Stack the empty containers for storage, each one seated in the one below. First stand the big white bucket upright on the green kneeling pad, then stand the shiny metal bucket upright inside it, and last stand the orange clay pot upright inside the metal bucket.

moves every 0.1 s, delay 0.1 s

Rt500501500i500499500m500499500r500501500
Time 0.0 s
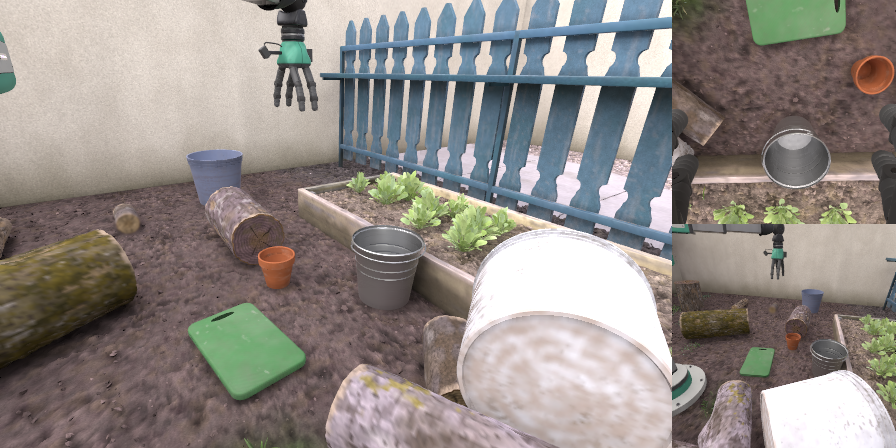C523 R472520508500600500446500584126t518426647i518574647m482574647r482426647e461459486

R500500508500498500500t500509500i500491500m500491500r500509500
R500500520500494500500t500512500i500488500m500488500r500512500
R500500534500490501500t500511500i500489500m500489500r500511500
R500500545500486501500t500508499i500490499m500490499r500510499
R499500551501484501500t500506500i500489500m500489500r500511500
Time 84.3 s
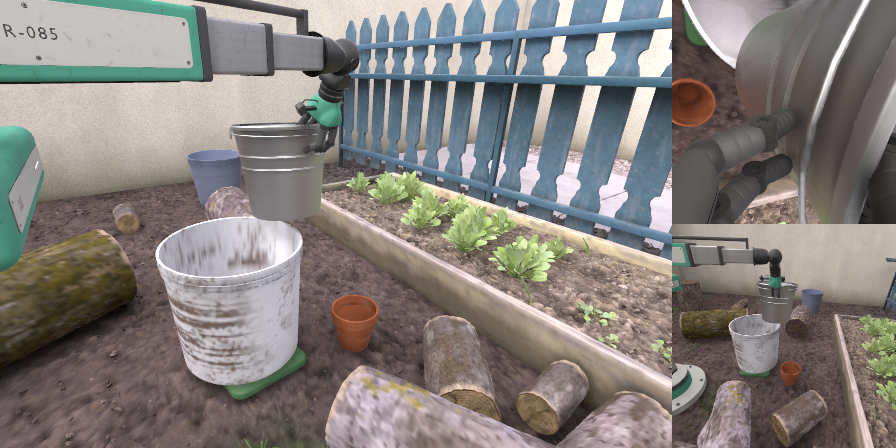C523 R479547490468589532437455563000t518502643i518517645m482515645r482498644e483492451

R459496469503498503500
R459497470502498502500
R458498471500498501500
R459501472497498499500i501473486m501469480r501531476
R461504475495498497500i501473486m501469480r501531477
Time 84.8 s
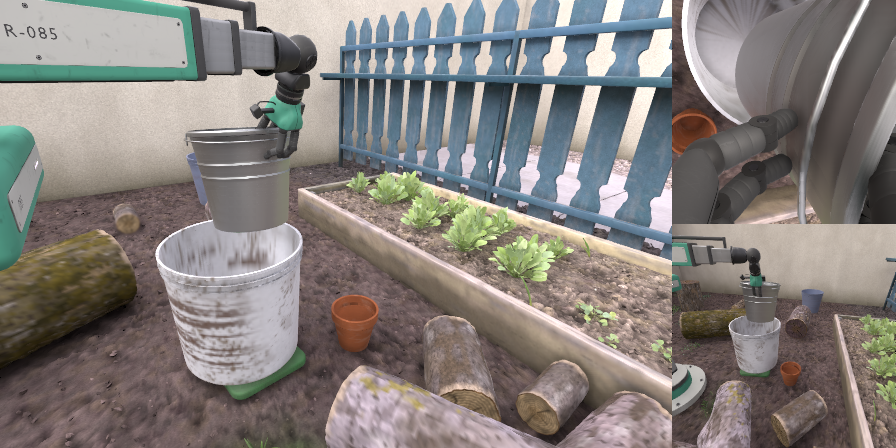C523 R457549473470592527433460562000t518502643i518517645m482515645r482498644e461492435

R470506485493498494500i501473486m501469480r501532476
R481506496492499492500
R490505503492500492500
R494503505494501493500i501473487m501469480r501531477
R497501505496501495500
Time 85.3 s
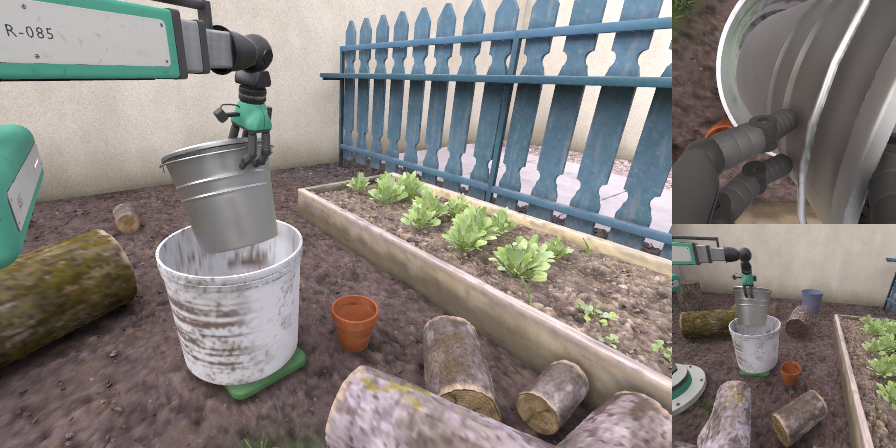C523 R447553470488599510427484566000t518502643i518517645m482515645r482498644e443492440

R498500504499500497500m501469480r501532476
R498499502501500500500
hold
R500499499
hold
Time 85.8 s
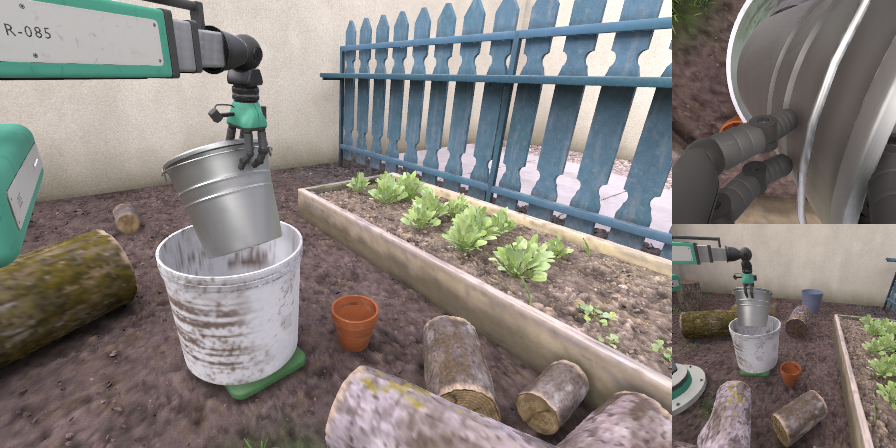C523 R446553471493600507426490567000t518502643i518517645m482515645r482498644e440492443

hold
R500501499e501504500
R500504499e501507500
R500507500e501510501
R501510500e502513501
R500513500e501516500
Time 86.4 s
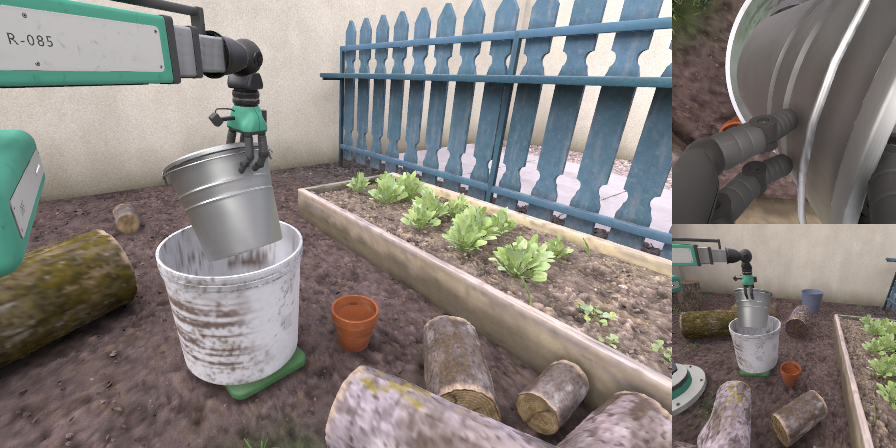C523 R446556471493600507426490567000t518502643i518517645m482515645r482498644e440495443

R500516499e501518500
R500519499e501519501
R501522499e501521501
R500525500e501522502
R500526500e500522502
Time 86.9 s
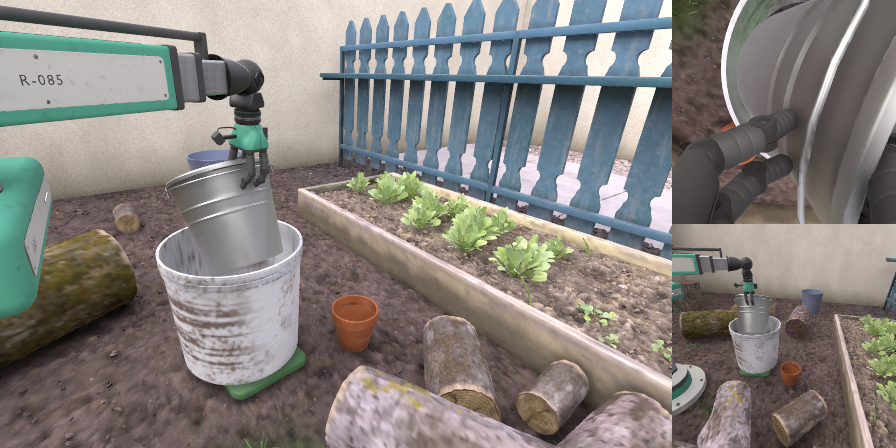C523 R446567470494600507426490567000t518502643i518517645m482515645r482498644e440506443

R500525500e501521501
R500525499502500503500e501521500
R500525499e501521500
R501525500e501521500
R501524500t500516490i501472486m501468479r501531476e501521500
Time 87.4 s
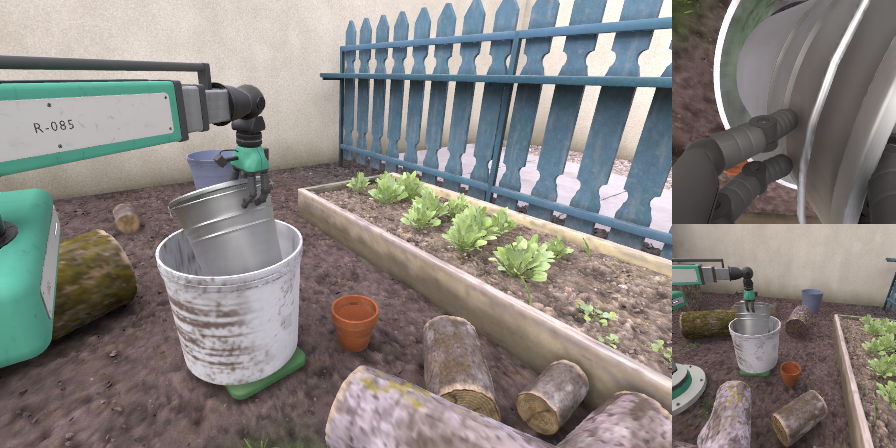C523 R446580470493600506426491567000t518502643i518517645m482515645r482498644e440519443

R500525499e500521499
R500525499e500521499
R500525500e500521500
R500526500e501521500
R500524500e501521499
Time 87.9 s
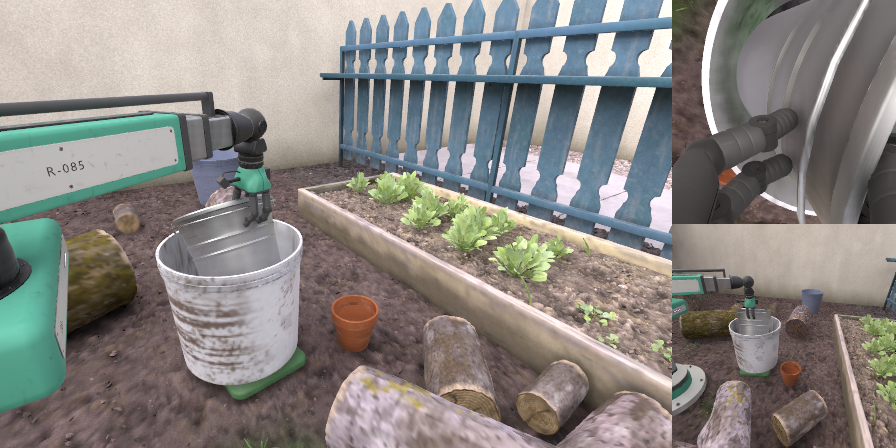C523 R446593471494600506426491567000t518502643i518517645m482515645r482498644e440531443

R501524499e501521499
R501525499e501521499
R500525500e500521500
R500526500e500521500
R500524500e501521499
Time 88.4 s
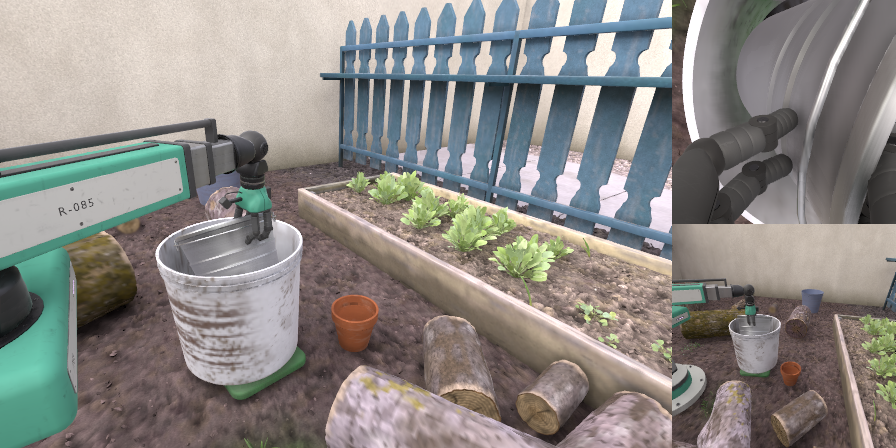C523 R446605471494600506426491567000t518502643i518517645m482515645r482498644e440544444

R500524499e501521499
R500525499e500521499
R500525500e501521500
R500525500e501521500
R500524500e501521499
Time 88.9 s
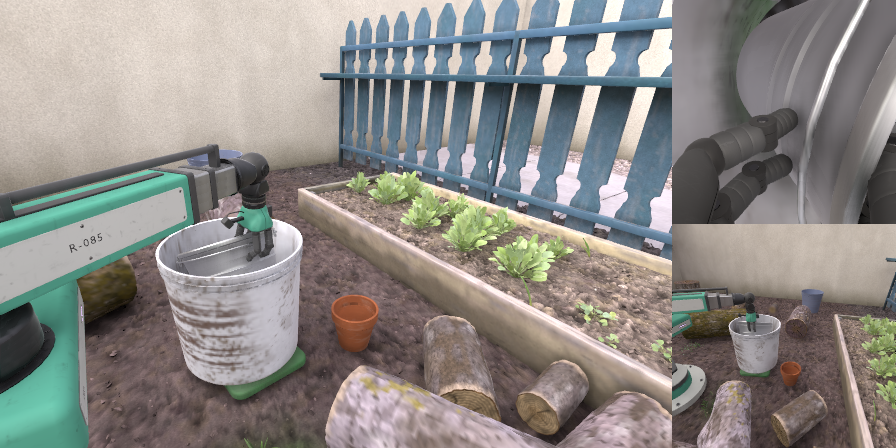C523 R446618471493600507426491567000t518502643i518517645m482515645r482498644e440556443

R501524499e501521499
R501525499e501521499
R500525500e500521500
R500524500e500521500
R500525500e501521499
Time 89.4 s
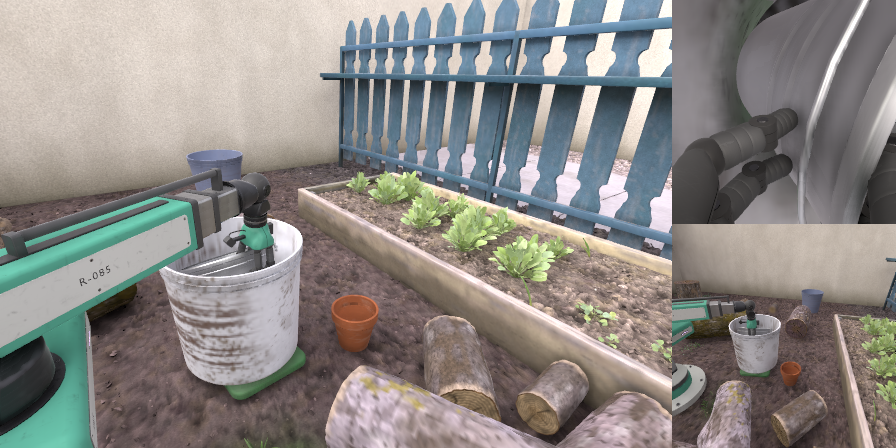C523 R446630471493600507426491567000t518502643i518517645m482515645r482498644e440569443

R500524499e501521499
R500524499e500521499
R500525500t499516490i501473486m501468479r501530478e501521500
R500525501i501473486m501468479r501531476e500522501
R500525501i501473486m501469480e499522501
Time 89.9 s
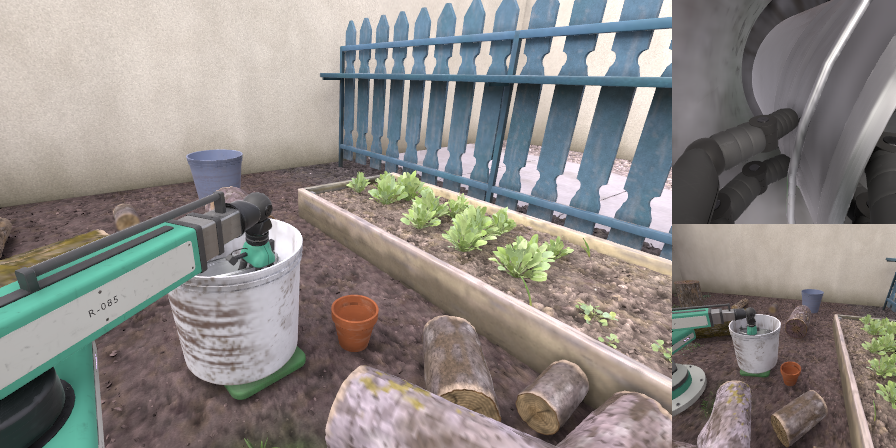C523 R446642470492599508426489567000t518502644i518517644m482513644r482499643e441581443

R500523500i501473487m501470482r501531477e498522502
R500520500e498521502
R500515500t499519488i501474488m501472483r501530478e498517503
R500510500e497512504
R500507500i501475488m501472483r501530478e497509505
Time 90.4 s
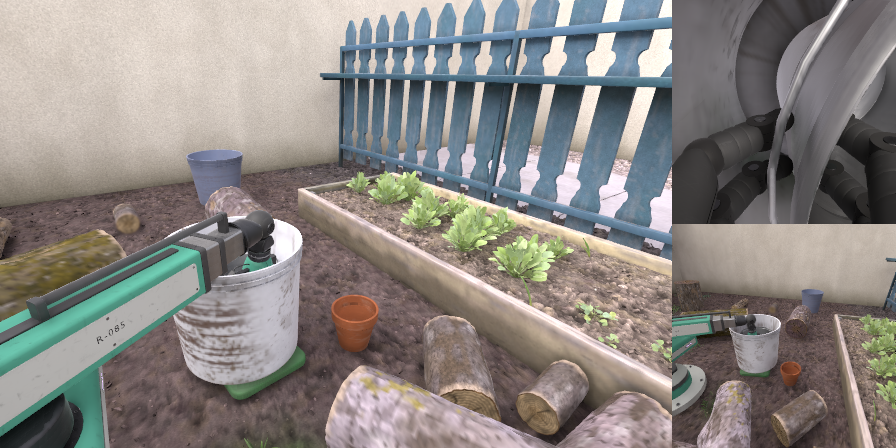C523 R446652470491599509427487567000t518499645i518516644m482512643r482499643e441591442

R500504501e496506506
Rt500521486i501475488m501472484r501530478e496503506
R500500500
Ri501476489m501473485r501530479
hold
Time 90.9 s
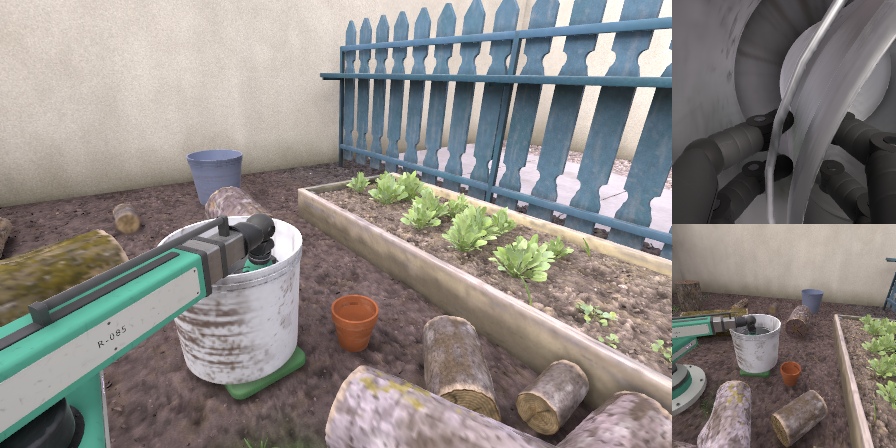C523 R446653470490599510427486567000t518499645i518516643m482513642r482499643e441592442

hold
hold
R500503500e495505506
R500504500t500522485i501476489m501473485r501529479e495506506
Re495504507
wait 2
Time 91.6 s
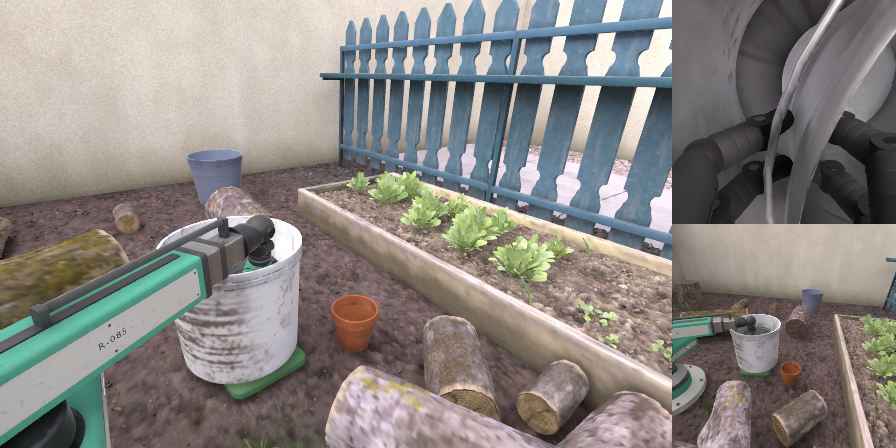C523 R446654470491599510427486566000t518499645i518516643m482513642r482499643e442593441

R500497500502500502500
Rt499523484i501476490m501473486r501529479
hold
hold
hold
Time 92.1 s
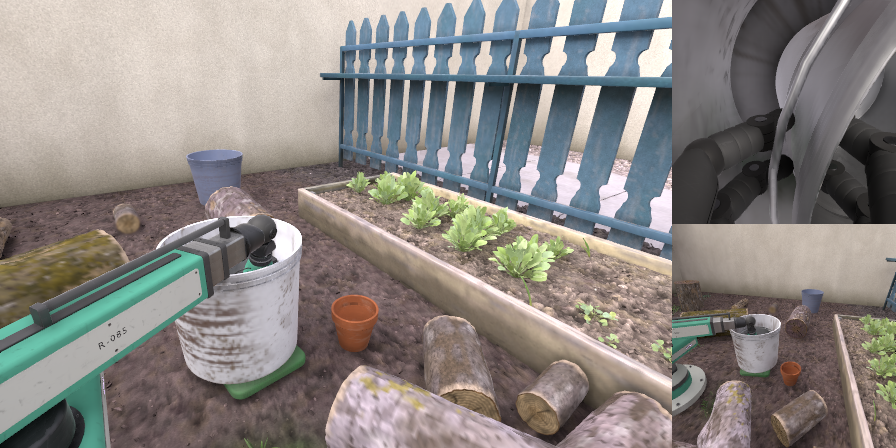C523 R446653470488599513427483566000t518500645i518516644m482513643r482499643e443592440

R500503500497500498500t500519487i501479491m501477489r501525483
Rt500508495i500491497m500490496r500512494
Rt500499500i500500501m500500501r500500501
Rt500499500i500501500m500501500r500499500
Rt500498499i500503500m500502500r500498499
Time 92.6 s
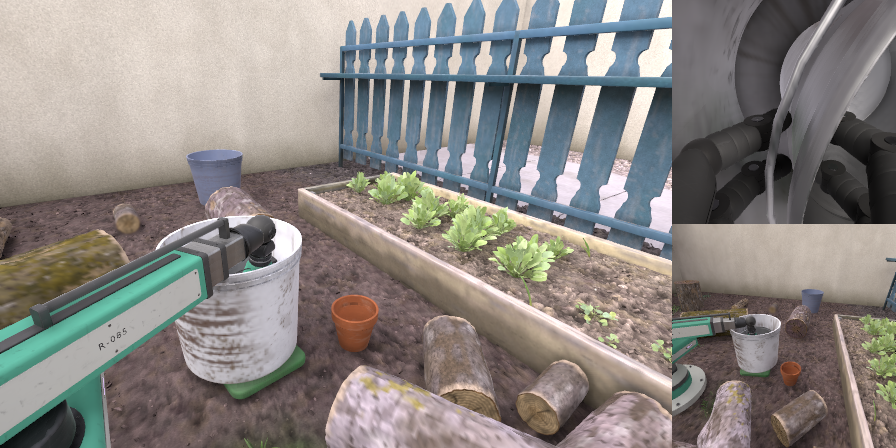C523 R446653470490599511427485566005t518496646i518517644m482514643r482496645e442593441

Rt500498499i500504500m500504500r500498499
Rt500483500i500512502m500513502r500486501
Rt500476500i500521502m500522503r500473501
Rt500468499i500527502m500528503r500462500
R501500499t500465497i500519501m500519502r500466498
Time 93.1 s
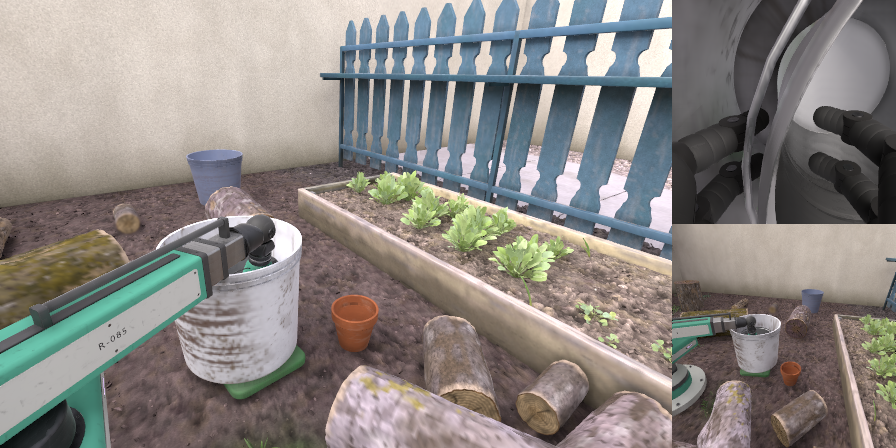C523 R446653471490599510427485566037t518480646i518532646m482530646r482477646e442593441

Rt500469496i500508500m500509500r500486500
Ri500499500m500500499r500501501
Rt501489498i500495499m500496499r500508501
Rt501495500i500494500m500495500r500506501
Rt500498501i500495500
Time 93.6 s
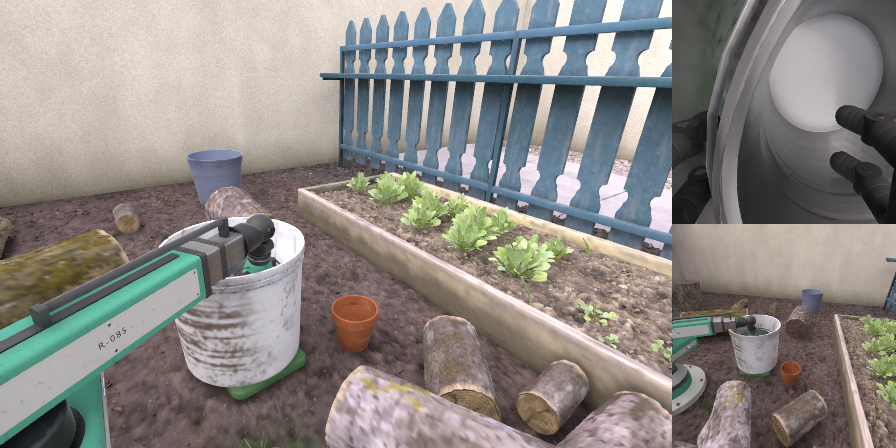C523 R446653471490599510427486567076t519449644i518541646m482540646r482460646e441593442

R502500497500500500500t500502501
Rt500504501
Rt500506502
Rt500507502
Rt500507501
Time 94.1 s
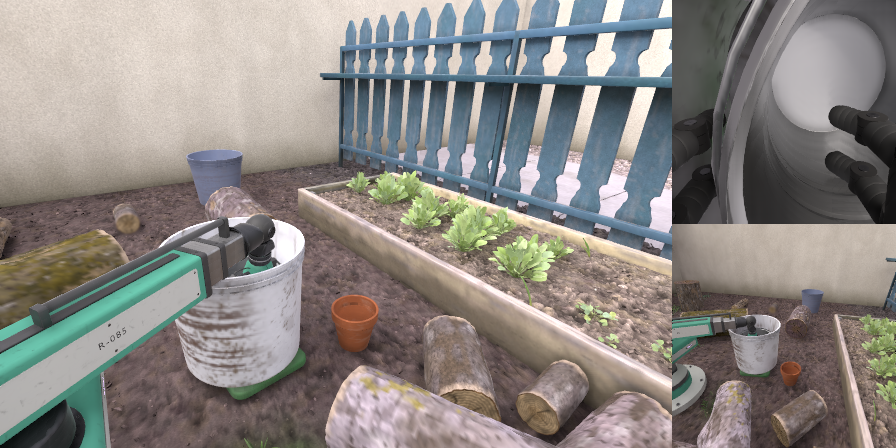C523 R446653470491599510427486567067t519456646i518539647m482538646r482461646e442593442

Rt500506500
hold
hold
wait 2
R500496500e500496500
R500491500e500491500
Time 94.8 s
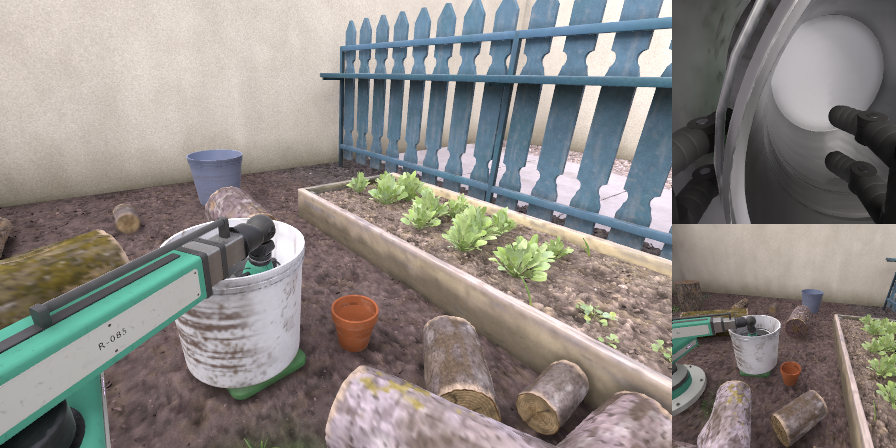C523 R446653470490599510427486567061t519461646i518539647m482538646r482461646e442592441

R500485500e500485500
R500480500e500481500
R500475500e500478500
R500472500e501478499
R500472500t500501501e500479499
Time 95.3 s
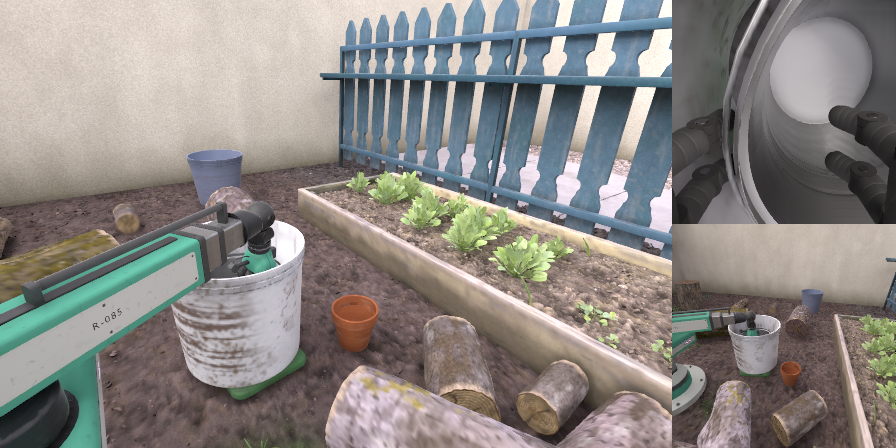C523 R446642470490599510427485566062t519461646i518539647m482538646r482461646e442581441

R500472500e500479500
R500473500e500479500
R500473500e500479500
R500472500r500501500e500479500
R500472500e500479500
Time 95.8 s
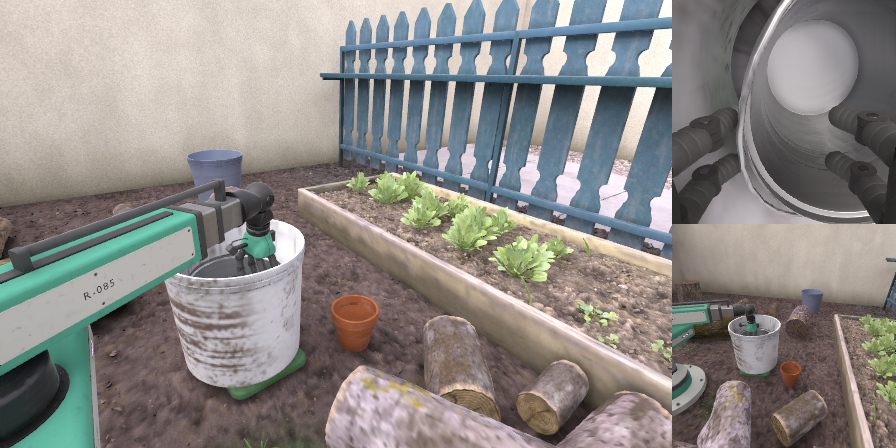C523 R446630470490599511427485566061t519462647i518539647m482538646r482461647e442569441

R500473500e500479500
R500472500e500479500
R500473500e500479500
R500473500e500479500
R500472500e500479500
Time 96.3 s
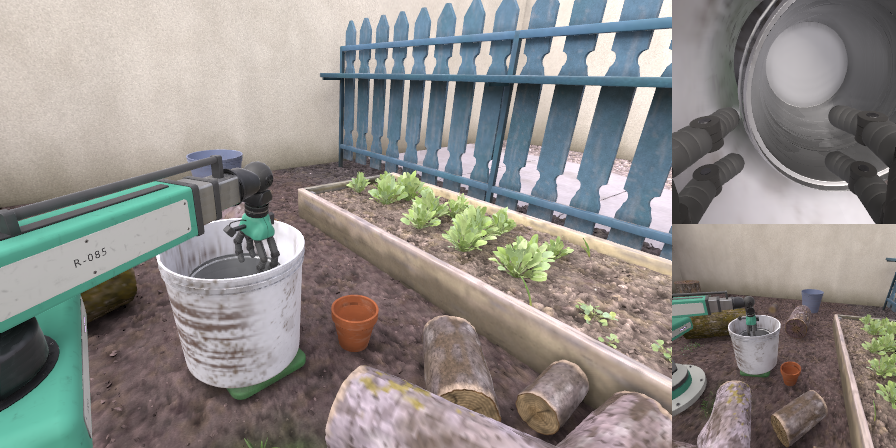C523 R446617470490599510427485566061t519462647i518539647m482538646r482462647e442556441

R500472500e500479500
R500472500e500479500
R500474500e499479500
R500477500e499479501
R500483500e499482501
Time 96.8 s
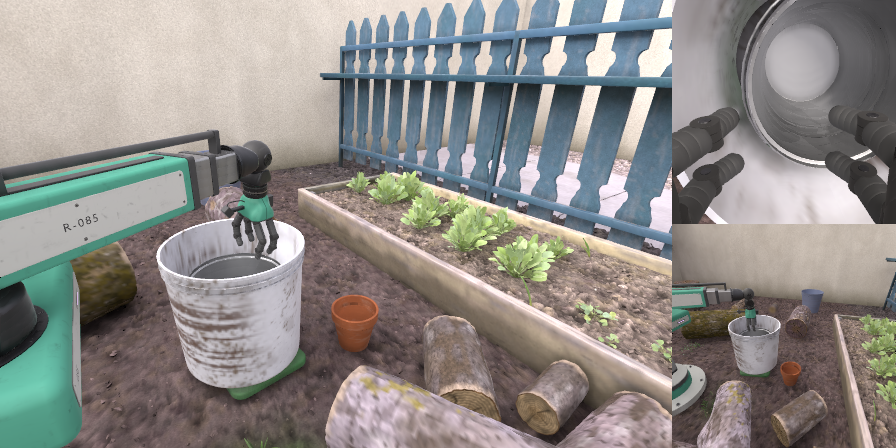C523 R446605470490599510427486566061t519462647i518539647m482538646r482462647e442544441

R500491500e499491501
hold
hold
R511500505500502500500t500503499i500497500m500498500r500503500
R525500509499505500500t500506499i500495500m500495500r500505500
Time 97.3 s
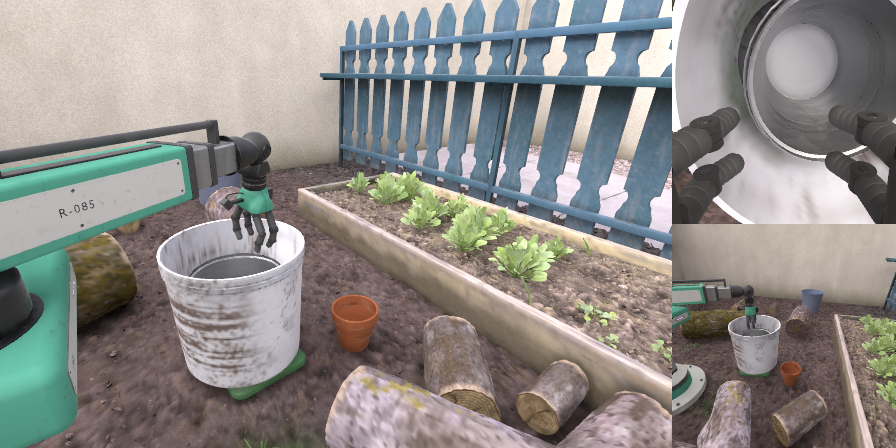C523 R448602471491599510427486567060t519463647i518538647m482538646r482462647e443541442

R538501513499508499500i500495500r500505500
R547501514499510499500t500504500i500495500m500495500r500505500
R551500513499510499500t500503500i500495499m500495499r500505499
R551500512499510499500t500510498i500484497m500485497r500516497
R552500510498510499500t500503499i500495499m500495499r500505499
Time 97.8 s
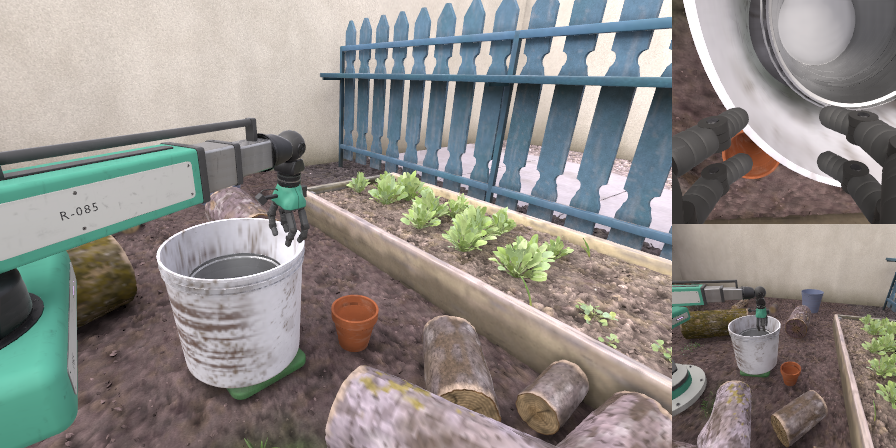C523 R473602479493599509440488579042t519471646i518529646m482529646r482472646e464541452

R552501508498510499500t500498501i500502501m500502501r500497501
R552501506499509499500m500507502
R552500504499509499500i500505501
R552500503499510499500
R552500501499510499500
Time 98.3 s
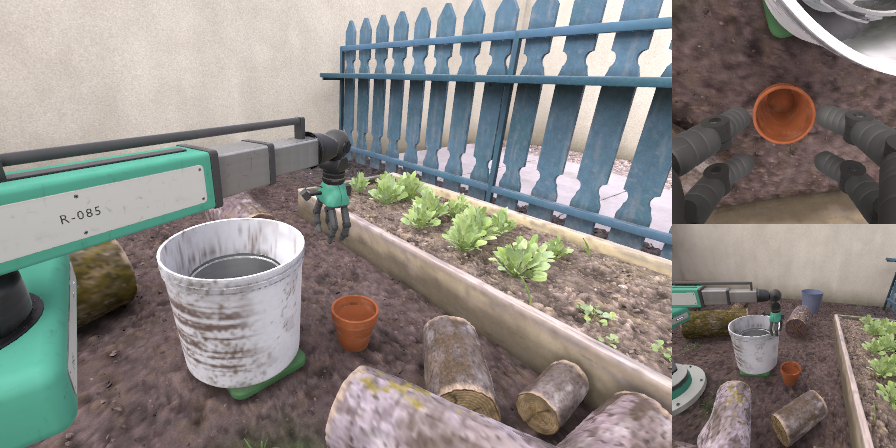C523 R502603483496600508456491589045t519469647i518530647m482531647r482469647e489541459

R547501499499508499500
R540501499499507499500
R530500499499505499500
R520500499500503500500
R510500499500502500500
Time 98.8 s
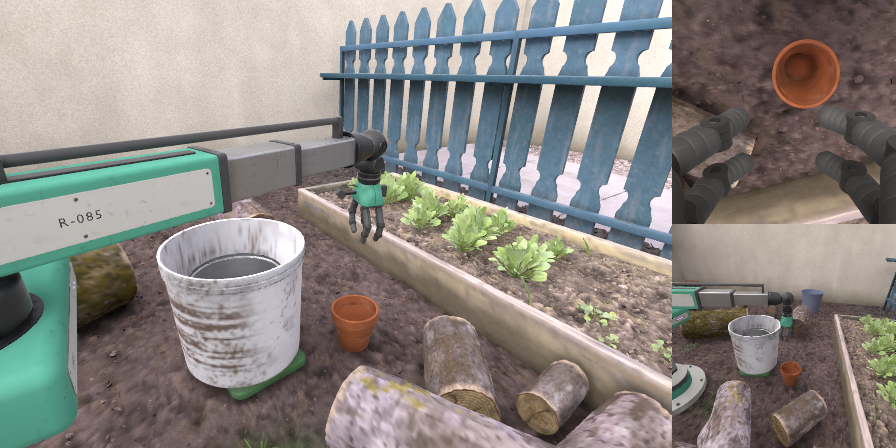C523 R522603483497600507467493594046t519469647i518531647m482531647r482469647e507542461

R503500499
hold
hold
hold
R500502501
R500506500e500506500
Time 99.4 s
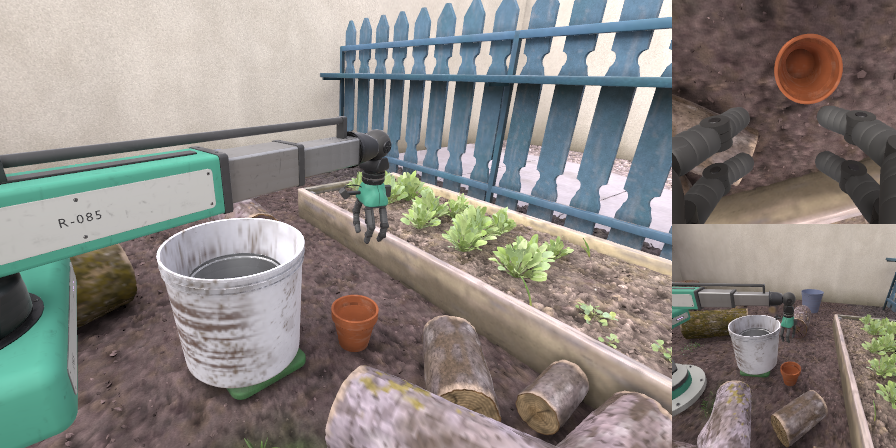C523 R523603483498600507467493594046t519469647i518531647m482531647r482469647e507542461

R500511500e500511500
R500516500e500516500
R500520500e500519500
R500523500e499521500
R500527500e499522501
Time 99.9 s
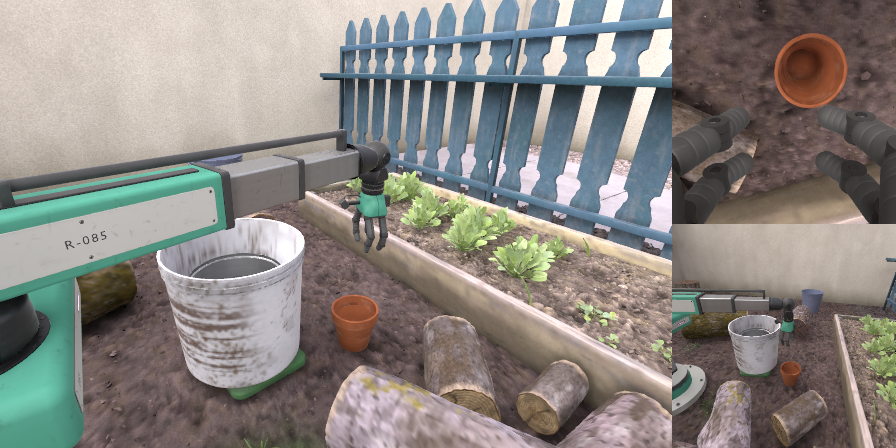C523 R523612483498600507467493594046t519469647i518531647m482531647r482469647e507551461

R500528500e499522501
R500528500e500521500
R500528500e500521500
R500528500e500521500
R500527500e500521500
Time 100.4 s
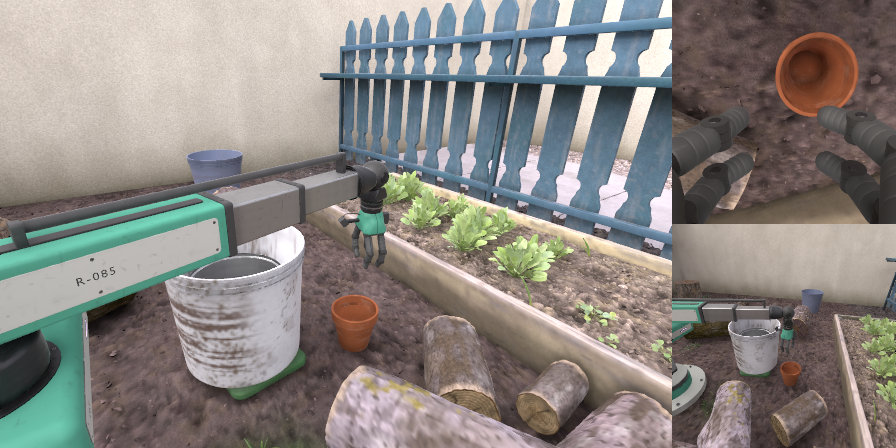C523 R523625483498600506467493594046t519469647i518531647m482531647r482469647e507563461

R500527500e500521500
R500529500e500521500
R500529500e500521500
R500529500e500521500
R500529500e500521500
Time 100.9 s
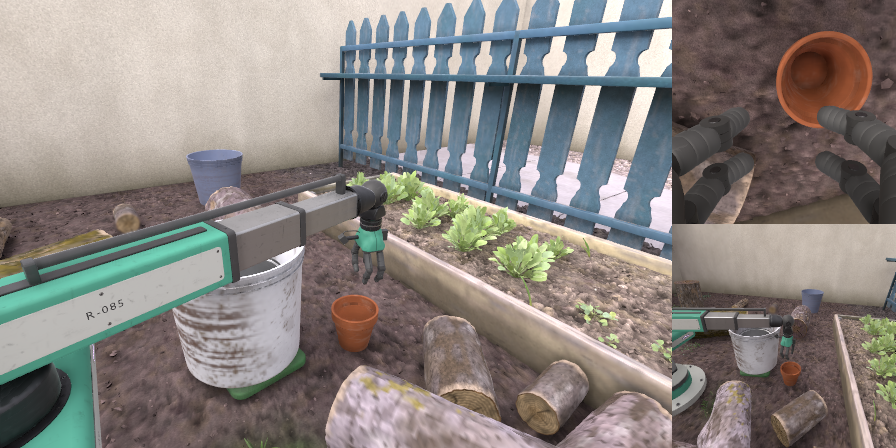C523 R523637483498600506467493594046t519469647i518531647m482531647r482469647e507576461

R500528500e500521500
R500528500e500521500
R500529500e500521500
R500528500e500521500
R500528500e500521500
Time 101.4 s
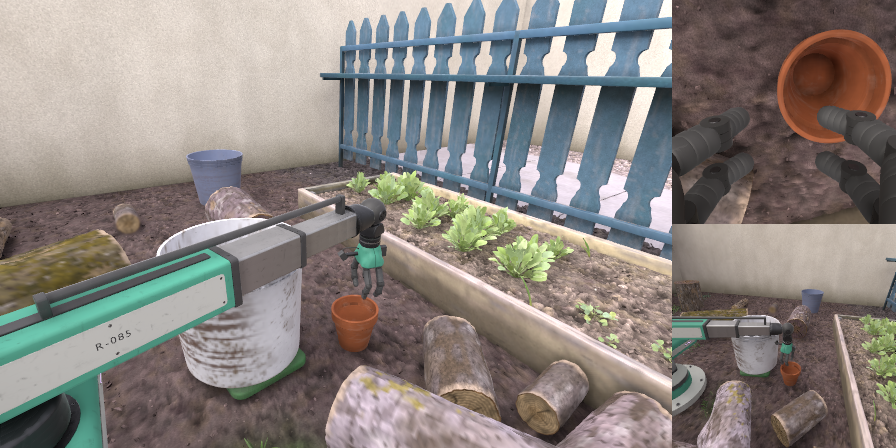C523 R523650483498600506467493594046t519469647i518531647m482531647r482469647e507588461

R500528500e500521500
R500528500e500521500
R500528500e500521500
R500528500e500521500
R500526500e500521500
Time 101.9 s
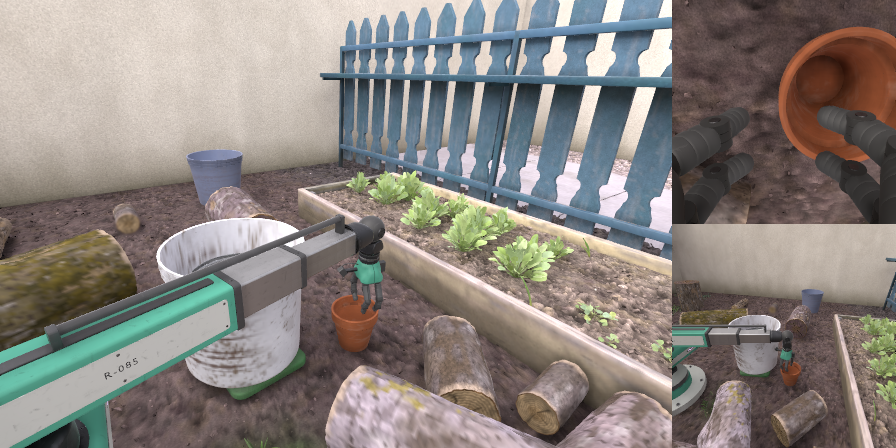C523 R523662483498600506467493594046t519469647i518531647m482531647r482469647e507601461

R500522500e500521499
R500515500e500515499
R500508500e500508500
hold
hold
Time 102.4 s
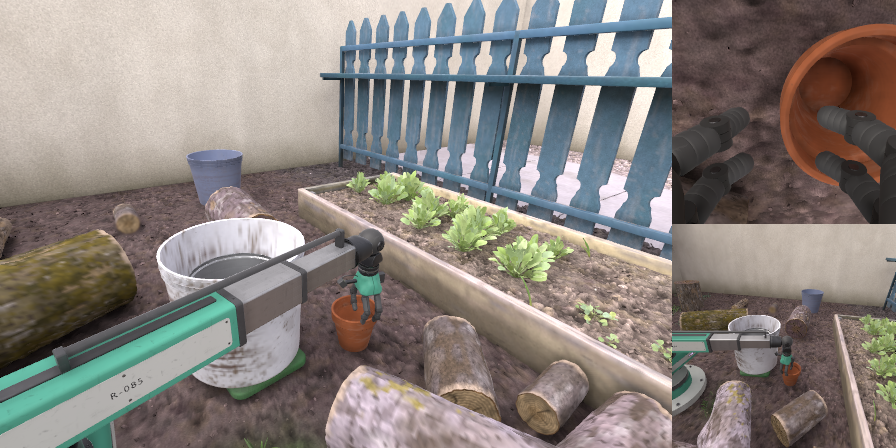C523 R523669483498600507467493594046t519469647i518531647m482531647r482469647e507608461

hold
R500502500
R500510500e500510500
R500518500e500518500
R500522500e500521500
R500520500e500520500
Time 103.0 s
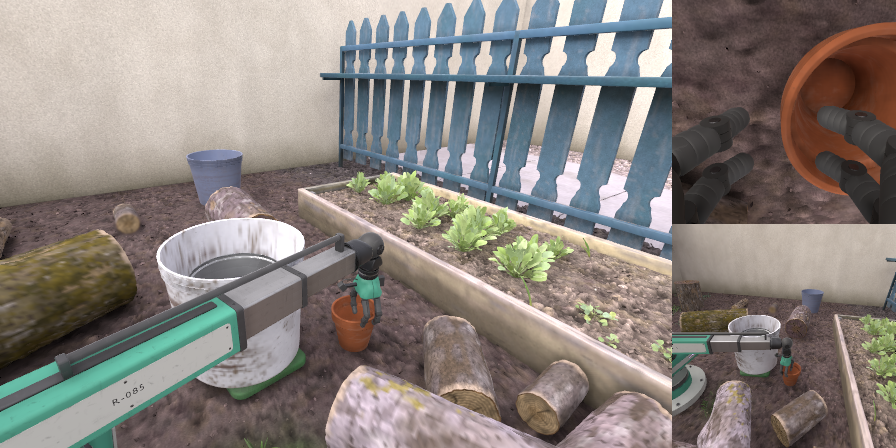C523 R523673483498600507467493594046t519469647i518531647m482531647r482469647e507612461

R500513500e500513500
hold
hold
hold
hold
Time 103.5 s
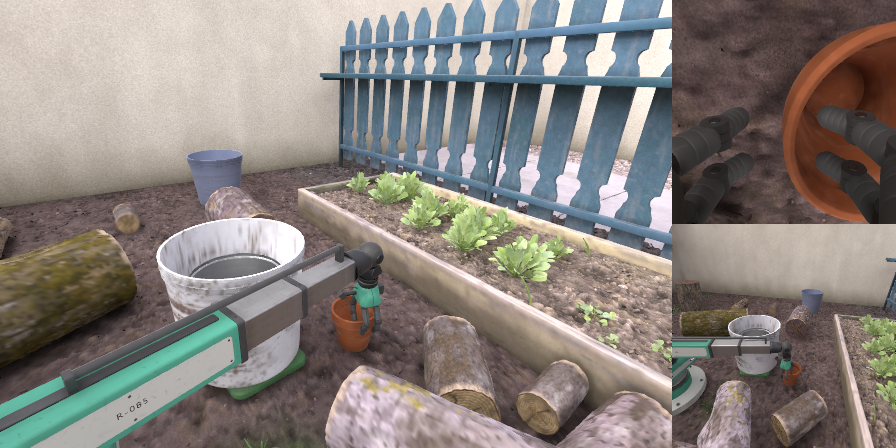C523 R523679483498600507467493594046t519469647i518531647m482531647r482469647e507618461

Rt500503500i500498500m500497500r500503500
Rt500506500i500495500m500495500r500505500
Rm500495500r500505500
Rt500506500i500495500m500495500r500505500
Rt500506500i500495500m500495500r500505500
Rt500506500i500495500m500495500r500505500
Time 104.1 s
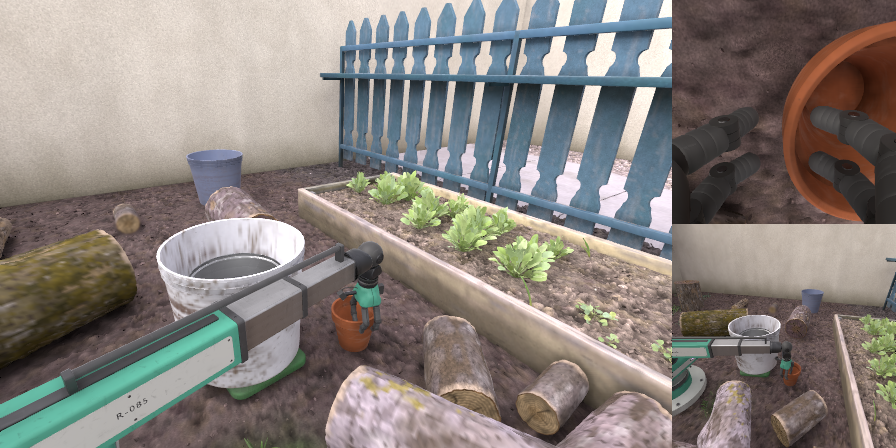C523 R523679483498600507467493594031t519478647i518525647m482524647r482475647e507618461

Rt500506500i500495500m500495500r500505500
Rt500506500i500495500m500495500r500505500
Rt500506500i500495500m500495500r500505500
Rt500506500i500495500m500495500r500505500
Rt500506500i500495500m500495500r500505500
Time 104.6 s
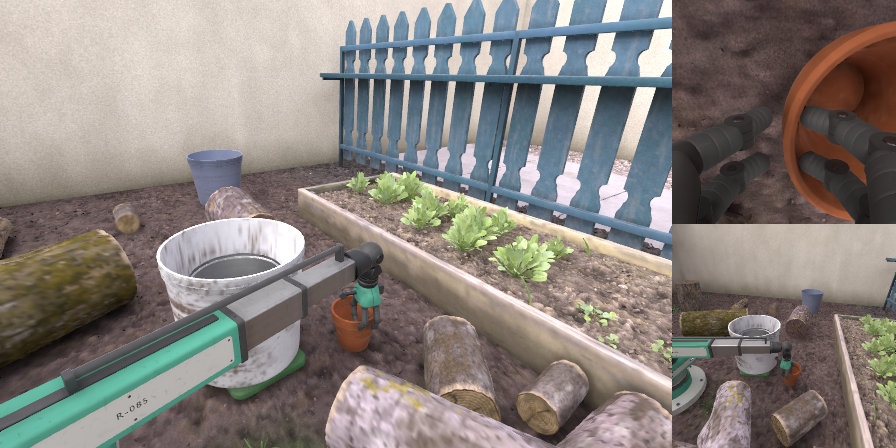C523 R523679483498600507467493594015t519487647i518518647m482517647r482483647e507618461

Rt500506500i500500499m500495500r500505500
Rt500506500i500501500m500500499r500505500
Rt500505500m500501500r500505500
Rr500505500
Rr500505500
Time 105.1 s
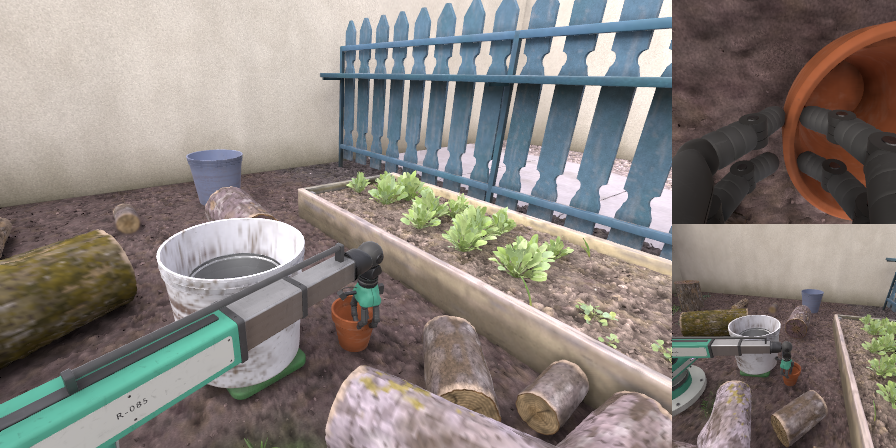C523 R523679483498600507467493594008t519495647i518519647m482517647r482490647e507618461

Rr500505500
Rt500504498i500495498m500494498r500504498
Rt500513493i500481492m500481492r500516491
Rt500519489i500472487m500472486r500524485
Rt500519488i500472486m500472485r500524485
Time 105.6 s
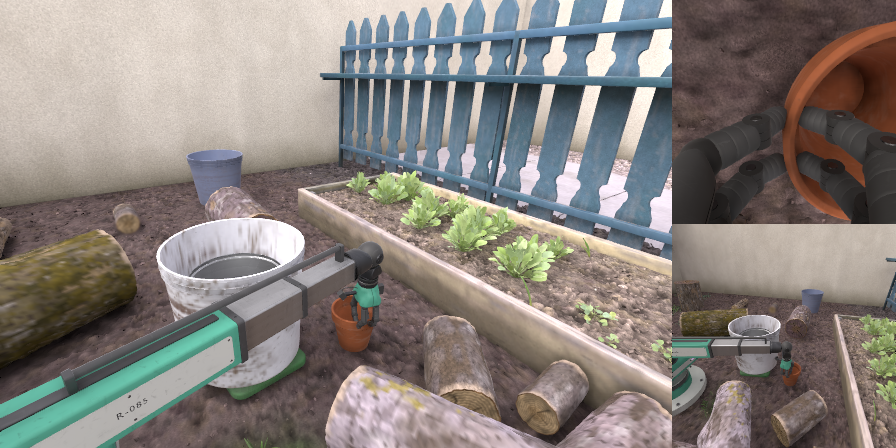C523 R523679483498600507467493594003t519497646i518516646m482514646r482496645e507618461

Rt499519489i500473487m500473486r500523486
Rt499518490m500474487r500522487
Rt499520488i500470485m500470484r500525484
Rt500522486i500469483m500469482r500527482
Rt500526483i500464479m500464478r500532477
R500499501
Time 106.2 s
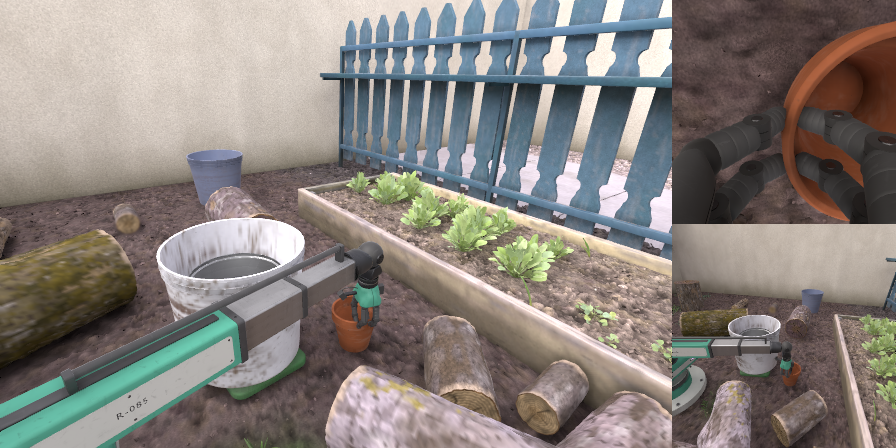C523 R523679483498600506467493594002t519497646i518515646m482514646r482496645e507618461

R500496502t499525483m500465479
R500492502e499493501
R500489500e499489500
R500485499t499525484m500464478r500531479e499486498
R500482499e500483498
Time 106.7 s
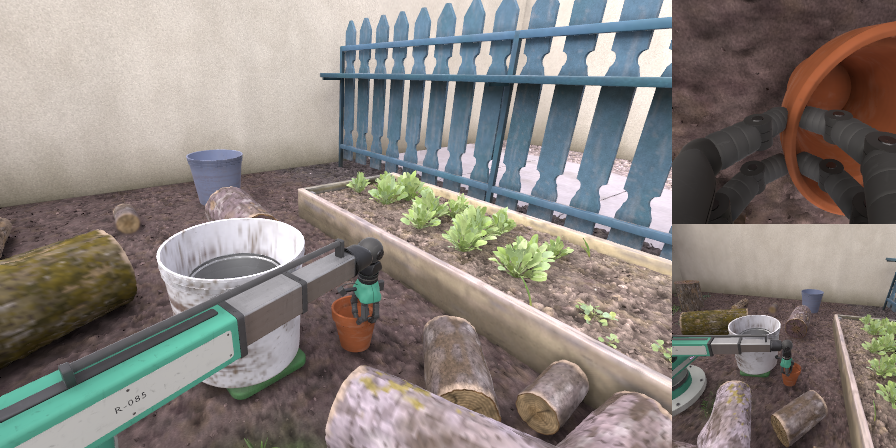C523 R523675483498600506467493594002t519498645i518516646m482514646r482497644e507613461

R500477499i500462477m500463477r500529479e500481498
R500474499e500479497
R500471500t499521486i500460475m500461475r500529480e500478497
R500468500e501478496
R500466500i500459474m500459473r500528481e501479495
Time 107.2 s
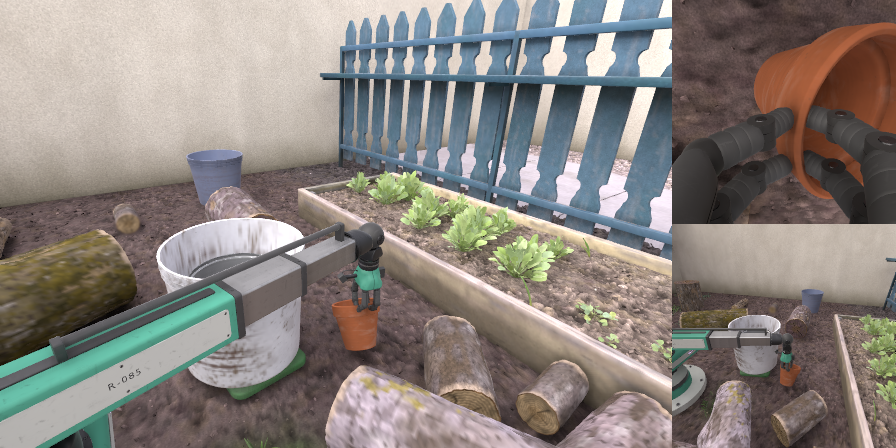C523 R523663483498600506467494594002t519501644i518519648m482517648r482498643e507601461

R500466500t499520487m500458472e501479496
R500467500m500459473r500527482e501479497
R500467500502500500500e501479496
R500467500e501479496
R500467500502500501500e501479498
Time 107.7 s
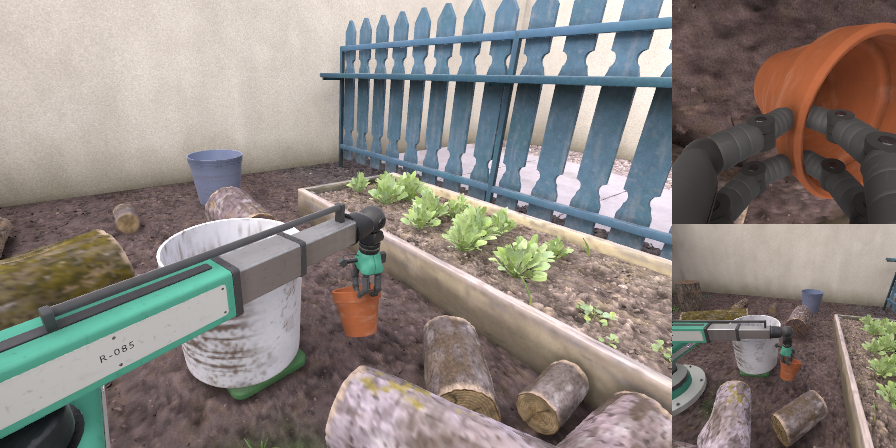C523 R523650483498600506467493594002t519500644i518519648m482517648r482498643e507589461

R500468500e501479498
R500468499t499519488i500459473m500459472r500527483e501479498
R500467499e500479499
R500467500e500479499
R500467500e500479499
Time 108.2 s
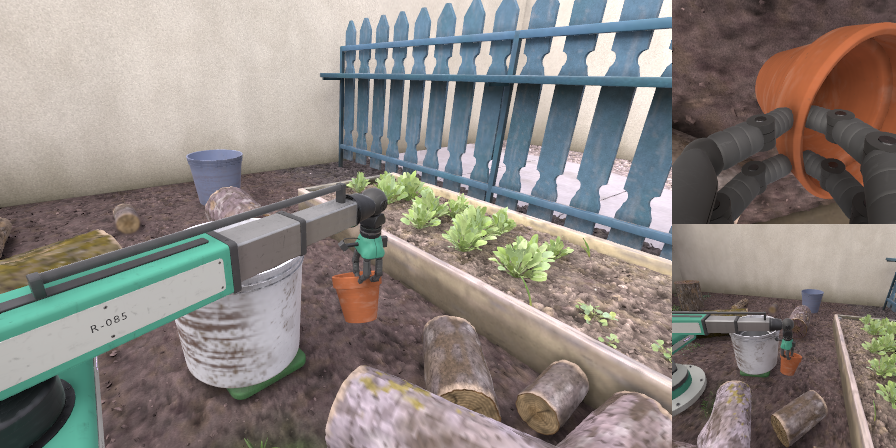C523 R523638483498600507467493594002t519500644i518519648m482517648r482498644e507576461

R500467500e500479499
R500468500e500479499
R500468499e500479499
R500467499t499518489i500458472m500458471r500526484e500479498
R500467500e500479499
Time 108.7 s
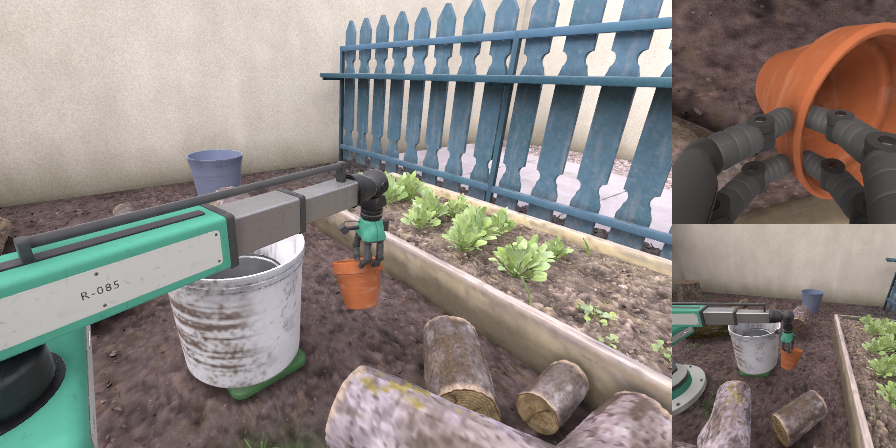C523 R523625483498600507467493594002t519500644i518519648m482517648r482498644e507564460

R500467500e500479499
R500467500e500479499
R500467499e500479498
R500467499e500479499
R500467500e500479499
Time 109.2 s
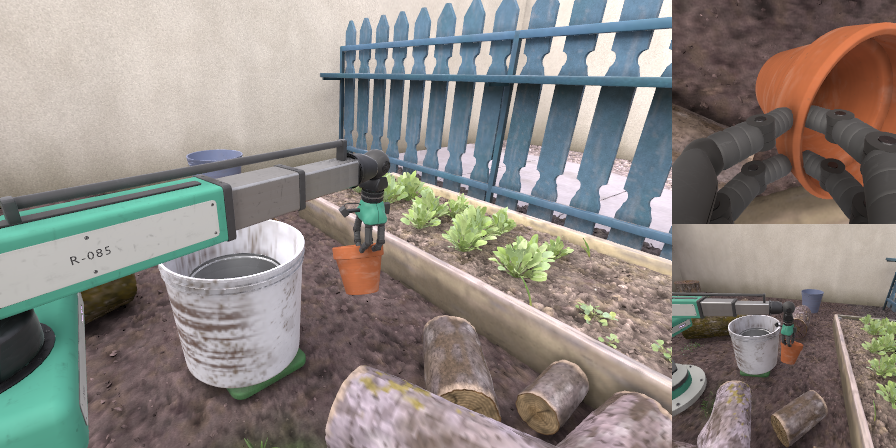C523 R523613483498600507467493594002t519500644i518518648m482517648r482498644e507551461

R500467500e500479499
R499468500t499518490i500458471m500458470r500525485e500479499
R499468499e500479499
R500468499e500479499
R500467499e501479499
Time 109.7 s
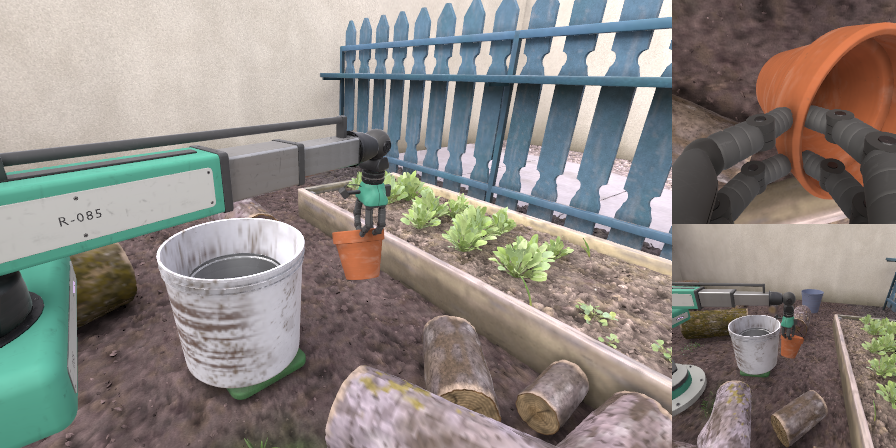C523 R523600483498600507467493594002t519500645i518518648m482516648r482497644e507539461

R500467500e501479499
R500467500e501479499
R500468500e501479499
R500469499e500479499
R500471499t499517490i500458470m500458469r500524486e500479499
